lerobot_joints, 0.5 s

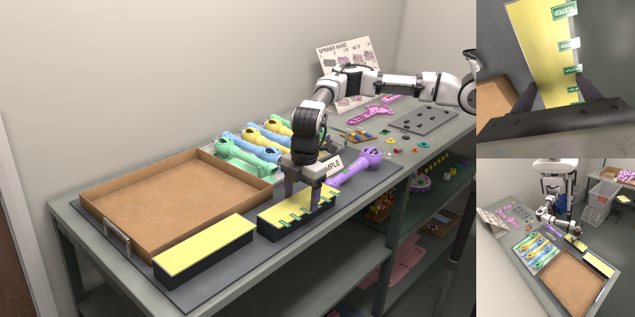R joints 11 90 -90 95 -91 90 -154, 673 320 70, 0 -1 -100, -85 53 -1, 75. Torso joints 669. Base. Camera 579 1234 663, 25 -85 -46, -96 -28 0
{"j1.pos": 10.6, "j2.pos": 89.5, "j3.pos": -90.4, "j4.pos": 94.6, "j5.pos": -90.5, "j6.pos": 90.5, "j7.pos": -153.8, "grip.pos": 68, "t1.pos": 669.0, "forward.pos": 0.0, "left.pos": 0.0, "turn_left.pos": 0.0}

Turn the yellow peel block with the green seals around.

{"j1.pos": 10.8, "j2.pos": 89.5, "j3.pos": -90.4, "j4.pos": 94.8, "j5.pos": -90.5, "j6.pos": 90.4, "j7.pos": -154.0, "grip.pos": 79, "t1.pos": 668.9, "forward.pos": 0.0, "left.pos": -0.1, "turn_left.pos": 0.0}
